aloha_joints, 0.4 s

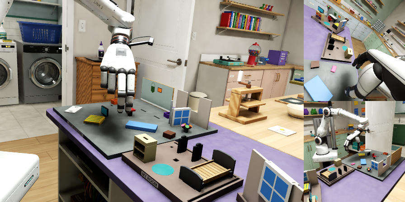R joints -59 22 89 -65 122 101, 393 355 135, 1 -1 -100, 15 -99 1, 86, tips 21 13 177, 34 120 178, 9 120 178, -14 57 93, -30 56 84. Torso joints 403. Base. Camera 473 -488 378, 2 97 -26, 100 1 10
[-1.030, 0.380, 1.561, -1.138, 2.129, 1.769, 0.63, 0.021, 0.013, 0.177, 0.034, 0.120, 0.178, 0.009, 0.120, 0.178, -0.014, 0.057, 0.093, -0.030, 0.056, 0.084, 0.403, 0.000, 0.000, 0.000]

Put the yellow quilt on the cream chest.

[-1.161, 0.509, 1.429, -1.067, 2.258, 1.936, 0.63, 0.021, 0.012, 0.177, 0.034, 0.120, 0.178, 0.009, 0.120, 0.178, -0.014, 0.057, 0.093, -0.030, 0.056, 0.084, 0.403, 0.000, 0.000, 0.000]
